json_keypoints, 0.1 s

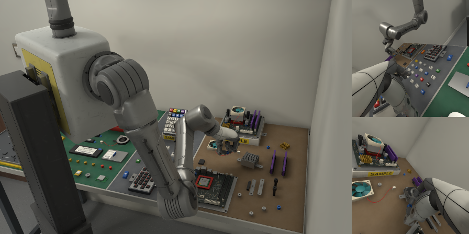R 510 -208 72, 3 -1 -100, 87 -49 3, 0, tips 18 39 122, 19 62 123, 7 47 69, -11 46 61. L 378 193 133, 0 -1 -100, -14 99 -1, 104, tips 9 10 133, 25 -112 135, 7 -113 135, -11 -113 131. Base. Camera -307 -903 880, 54 67 -51, 75 -66 -7
{"right": {"points": [505.9, -207.5, 192.4, 500.9, -203.4, 72.2, 518.2, -213.3, 72.8], "thumb": [17.8, 39.4, 121.9], "index": [18.8, 62.5, 123.3], "middle": [6.9, 47.1, 68.8], "ring": [-10.7, 45.8, 61.2]}, "left": {"points": [377.5, 193.5, 252.7, 369.1, 254.0, 132.4, 386.4, 131.6, 133.1], "thumb": [8.8, 9.9, 133.1], "index": [24.9, -112.5, 134.8], "middle": [6.5, -112.6, 135.3], "ring": [-11.3, -113.2, 131.3]}, "base": [0.0, 0.0, 0.000]}

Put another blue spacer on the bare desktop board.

{"right": {"points": [459.3, -225.8, 186.0, 453.2, -222.0, 65.8, 470.4, -232.2, 66.2], "thumb": [17.7, 44.9, 120.4], "index": [19.9, 56.5, 120.8], "middle": [6.9, 48.1, 68.0], "ring": [-10.7, 46.7, 60.3]}, "left": {"points": [377.9, 193.4, 252.9, 369.6, 254.1, 132.6, 386.9, 131.6, 133.2]}, "base": [0.1, 0.0, 0.000]}
